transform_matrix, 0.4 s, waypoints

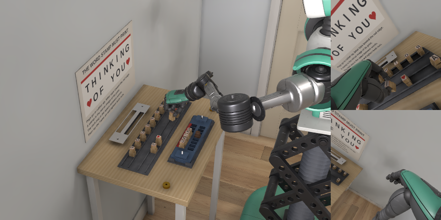R 442 -179 1277, 0 0 -100, 100 0 0, 96, tips 15 -12 123, 21 106 124, 4 106 125, -13 107 122, -28 104 102. L 537 157 899, 17 1 -99, -99 0 -17, 1, tips 13 -35 123, 21 -59 125, 7 -44 70, -9 -40 61, -21 -40 55. Base. Camera 45 1426 1939, 30 -74 -60, -92 -38 0
right matrix: -0.001 1.000 0.000 0.442 1.000 0.001 0.002 -0.179 0.002 0.000 -1.000 1.277; gripper: 0.096; thumb: 0.015 -0.012 0.123; index: 0.021 0.106 0.124; middle: 0.004 0.106 0.125; ring: -0.013 0.107 0.122; little: -0.028 0.104 0.102
left matrix: 0.004 -0.985 0.170 0.537 -1.000 -0.003 0.007 0.157 -0.006 -0.170 -0.985 0.899; gripper: 0.001; thumb: 0.013 -0.035 0.123; index: 0.021 -0.059 0.125; middle: 0.007 -0.044 0.070; ring: -0.009 -0.040 0.061; little: -0.021 -0.040 0.055
base: 0.000 0.000 0.000

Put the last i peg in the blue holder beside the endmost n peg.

right matrix: -0.001 1.000 0.000 0.442 1.000 0.001 0.002 -0.179 0.002 0.000 -1.000 1.278
left matrix: 0.001 -0.999 0.045 0.479 -0.992 0.005 0.130 0.180 -0.130 -0.045 -0.991 0.935; gripper: 0.000; thumb: 0.019 -0.047 0.119; index: 0.018 -0.048 0.120; middle: 0.007 -0.044 0.065; ring: -0.010 -0.041 0.058; little: -0.021 -0.041 0.052
